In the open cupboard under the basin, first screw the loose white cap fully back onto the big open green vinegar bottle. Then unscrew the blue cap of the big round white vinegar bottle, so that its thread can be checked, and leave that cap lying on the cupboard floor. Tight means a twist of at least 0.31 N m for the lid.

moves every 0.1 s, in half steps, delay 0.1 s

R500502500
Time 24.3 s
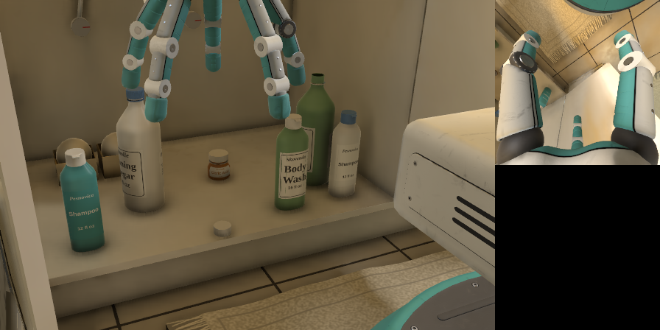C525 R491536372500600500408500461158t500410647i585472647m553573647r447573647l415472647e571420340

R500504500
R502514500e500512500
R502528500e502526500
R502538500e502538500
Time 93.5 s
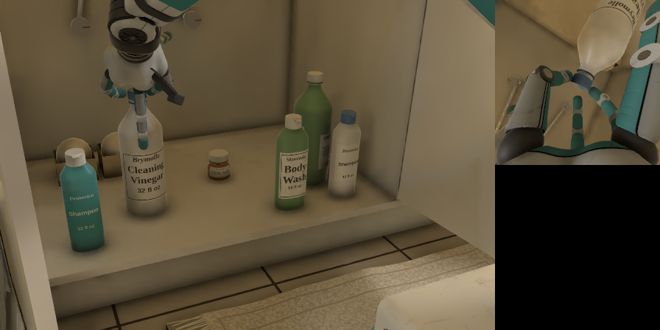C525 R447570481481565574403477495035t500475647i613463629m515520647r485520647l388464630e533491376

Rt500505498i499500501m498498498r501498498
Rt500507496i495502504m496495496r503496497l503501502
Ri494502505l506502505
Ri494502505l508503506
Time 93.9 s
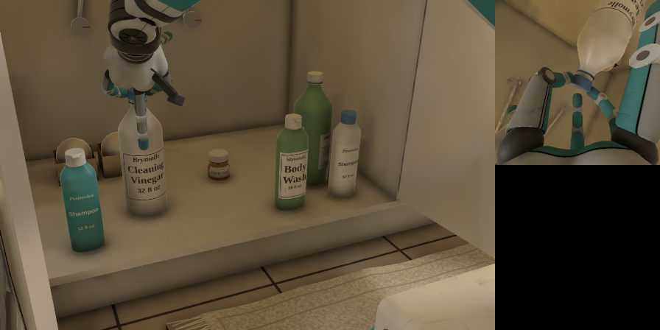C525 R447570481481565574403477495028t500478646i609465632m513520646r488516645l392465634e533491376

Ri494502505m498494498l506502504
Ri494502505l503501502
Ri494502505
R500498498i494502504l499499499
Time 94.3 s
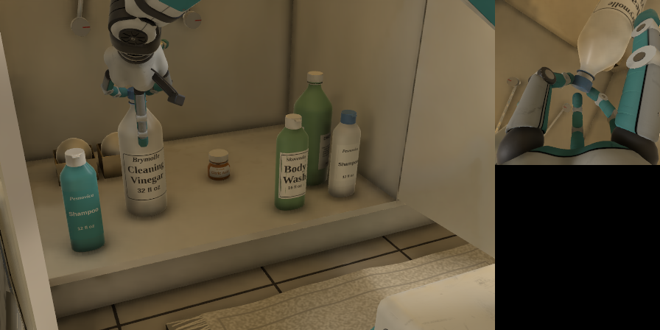C525 R447570481481565574403477495028t500478646i603466637m514520646r489515644l402468641e533491376

R500494498i494502504
R500486500i494502504l497499498
R502480500i494502504m497493497
R502478500500502502500
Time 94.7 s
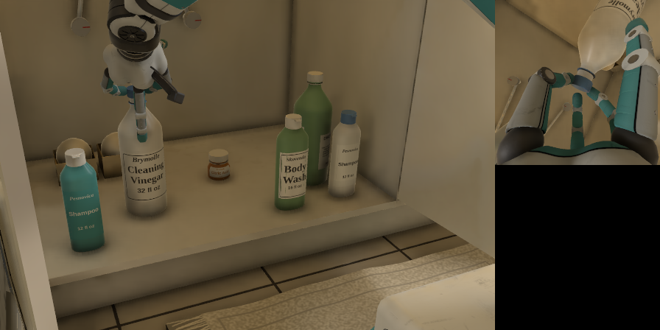C525 R447568481481565574403477495028t500478646i596469642m514520647r489515644l403468642e533490375

R500480500
R500484500
hold
hold
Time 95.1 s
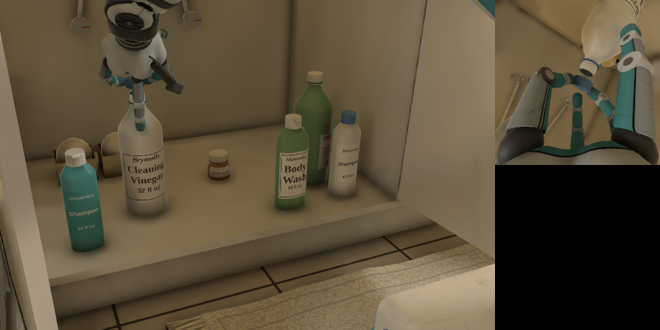C525 R447564481481564574403476496028t500478646i593470644m514520647r489515644l402468641e534489375

hold
R518502485500498500500
R536502471500494500500
R556502454500492500500
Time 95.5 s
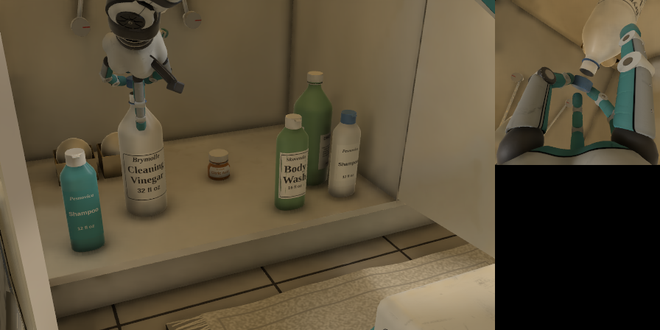C525 R450565478480564574403476495028t500478646i593470644m514520647r489515644l402468641e537485373

R571510442500490500500
R574524439500490500500
R571538442500490500500
R563556449500492500500
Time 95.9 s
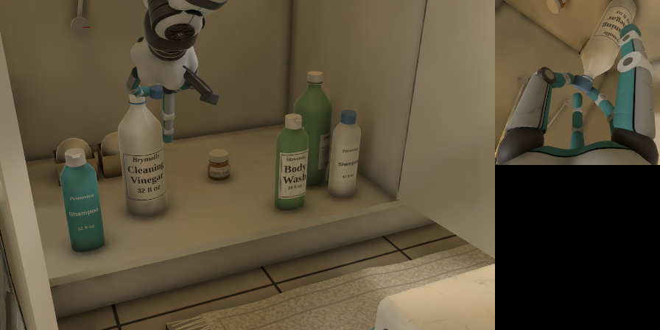C525 R464568466474564573404476487028t500478646i593470644m514520647r489515644l402468641e548474365

R554570456498494500500
R542584466498496498500
R529592476500496498500
R514598488
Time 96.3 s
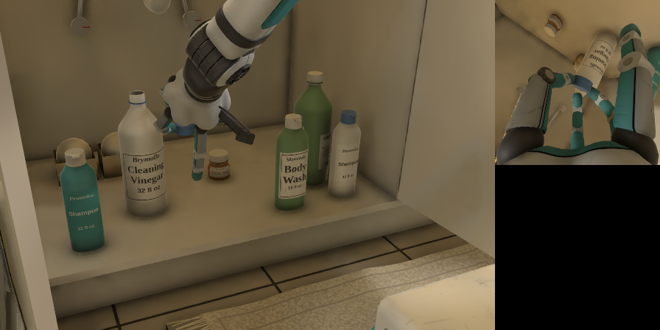C525 R474587456471564571404477482028t500478646i593470644m514520647r489515644l402468641e548474366

R506600497
R500600500t500504499i501500499m496493497l499500499
R500600500
R500600500
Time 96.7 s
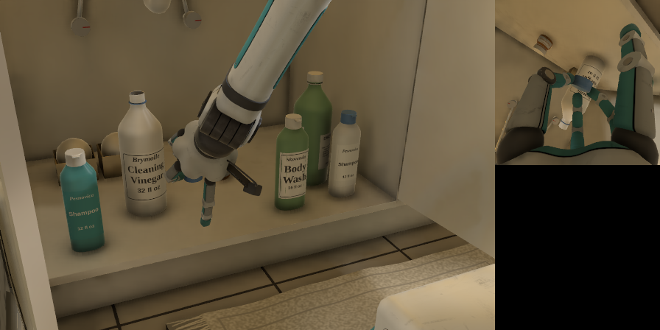C525 R475609456471564571404477482028t500477647i593470644m513520646r489515644l404469642e538485374

R500596500t500505498i498500501r501499500
R500580500
R500558500
R500536500
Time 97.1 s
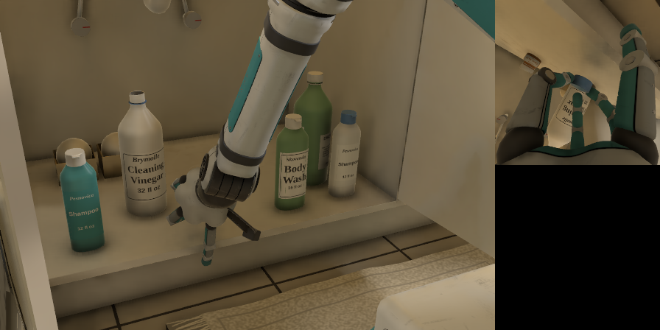C525 R475626456471564571404477482027t500477647i592470644m513520646r489515644l405469643e530497380

R502524500
R502516500
R500510500
hold
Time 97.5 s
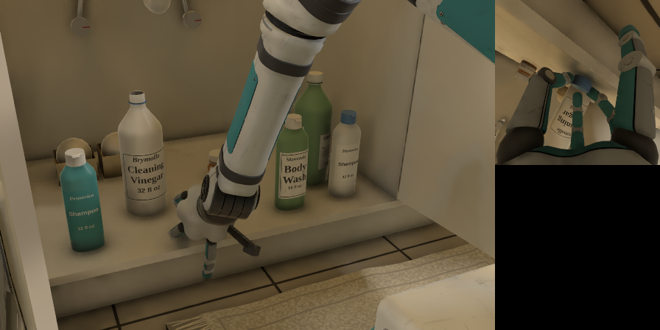C525 R475630456471564571404477482027t500477647i591470645m513520646r490514644l405469643e529499381

hold
hold
Rt500503499m499496499l497499498
Rt500501500m500499500l499500500
Rt500499500m500501500r500501500
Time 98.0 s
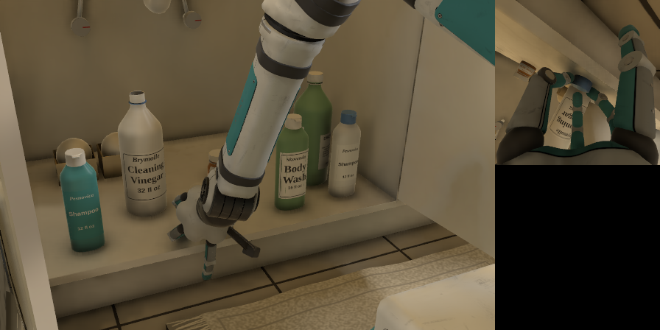C525 R475630456471564571404477482028t500477647i591470645m513521647r490514644l406469644e529500381

Rm500501500r499501500
Rt500499499m501501499r499502500
Rt500498499i501500499r498502500
Rt500494500i505498497m504503500r496505501l496498497
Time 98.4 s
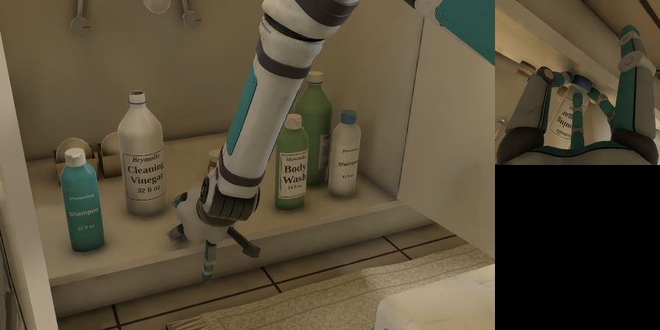C525 R475630456471564571404477482032t500475646i591470644m514522646r488516644l405469643e529500381

Rt500492500i512496492m505505500r494508501l490496493
Ri513496492m504504500r494508502l488496491
Rt500497500i513496491m502502500l488496491
Ri511497491r497504501l492498493
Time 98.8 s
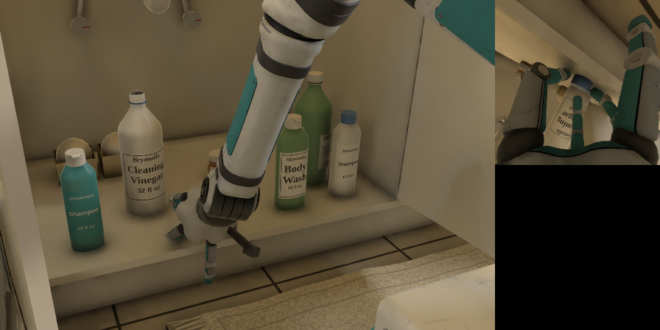C525 R475630456471564571404477482046t500468646i606465635m518526646r482524646l393465635e529500381

Ri508498493l493498494
R502490498t500496500m502503500r497504500
R505472491t500495500
R509446481t500496500
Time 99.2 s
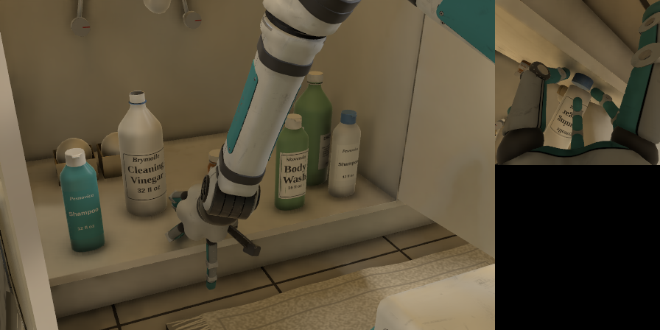C525 R475627455471564571404477482052t500465646i612464630m520528646r480527646l388464630e530497380

R516426468t500495500m503504500r497504500
R520416457t500493500m505506500r495507500
R523418450
R521432451m503504500
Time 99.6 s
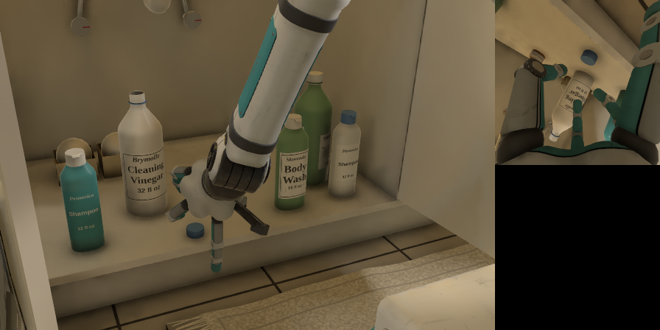C525 R479610446471564571404477482066t500458646i612464630m524533646r476533646l387464630e539482370

R518452457
R512472472
R507488489
hold
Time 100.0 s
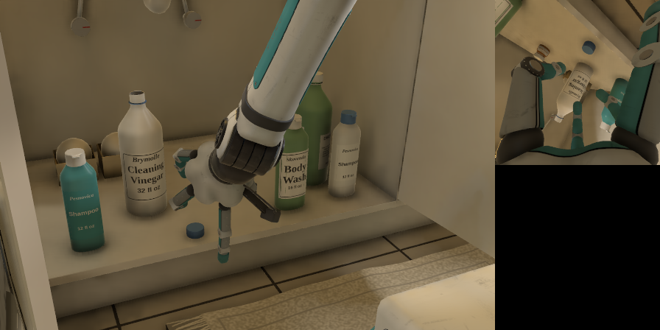C525 R482602440471564571404477482070t500457646i612464630m525535646r475535646l387464630e543476364

hold
hold
hold
hold
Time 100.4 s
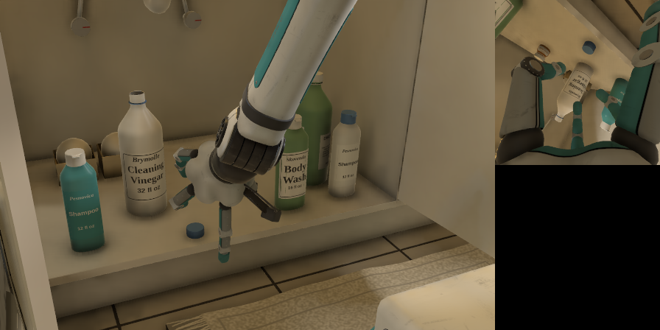C525 R482602440471564571404477482070t500457646i612464630m525535646r475535646l387464630e543476364

hold
hold
hold
hold
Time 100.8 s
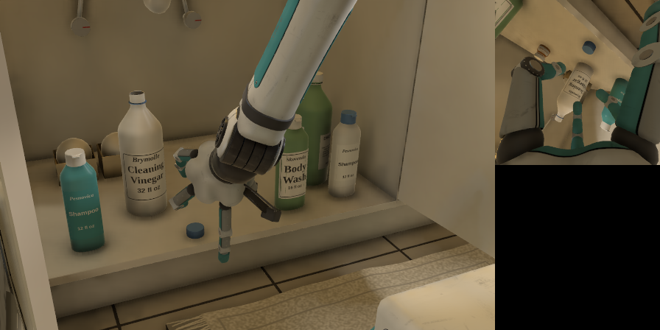C525 R482602440471564571404477482070t500457646i612464630m525535646r475535646l387464630e543476364

done
